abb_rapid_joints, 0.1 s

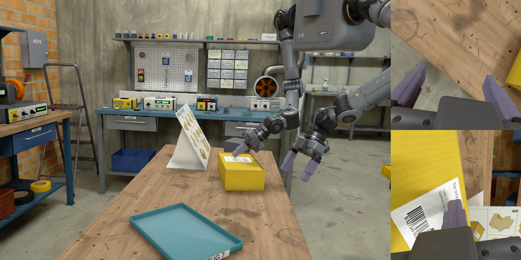R joints -8 -6 -47 73 60 -23 -77, 401 -54 109, 72 -25 -64, 61 -20 77, 0. L joints 27 61 -90 109 4 -47 87, 357 280 132, 50 -2 -87, -1 -100 1, 94. Torso joints 713. Base. Camera 1072 1100 482, -38 -90 -20, -93 38 3
T_ROB_R: MoveAbsJ [-8.1,-6.5,-46.8,73.0,60.3,-22.5,-77.4], vmax, fine, tool0;
T_ROB_R: g_MoveTo 0.0;
T_ROB_L: MoveAbsJ [27.0,61.4,-89.9,109.1,4.4,-46.7,86.6], vmax, fine, tool0;
T_ROB_L: g_MoveTo 94.0;
Set_torso [713.3];
Set_base [0.0,0.0,0.0];

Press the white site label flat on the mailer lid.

T_ROB_R: MoveAbsJ [-6.2,-6.7,-45.4,69.9,57.9,-22.4,-75.5], vmax, fine, tool0;
T_ROB_L: MoveAbsJ [26.9,61.5,-89.9,109.1,4.5,-46.7,86.5], vmax, fine, tool0;
Set_base [-0.1,0.0,0.0];
